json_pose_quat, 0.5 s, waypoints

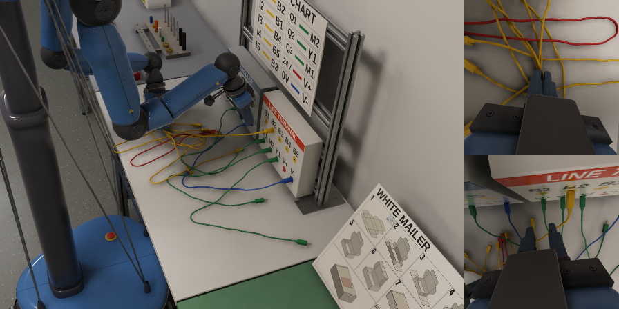R 514 -139 171, 35 4 -94, 10 -99 0, 26. L 307 89 23, -2 -59 -81, -100 3 0, 5. Base. Camera -98 -1372 1182, 32 69 -65, 92 -38 5
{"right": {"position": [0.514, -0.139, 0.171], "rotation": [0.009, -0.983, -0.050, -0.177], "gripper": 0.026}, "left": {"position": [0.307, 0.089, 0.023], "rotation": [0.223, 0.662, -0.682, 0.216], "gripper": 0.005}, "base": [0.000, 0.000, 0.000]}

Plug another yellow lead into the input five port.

{"right": {"position": [0.449, -0.012, 0.092], "rotation": [0.018, -0.979, -0.172, -0.105]}, "left": {"position": [0.307, 0.090, 0.023], "gripper": 0.000}}
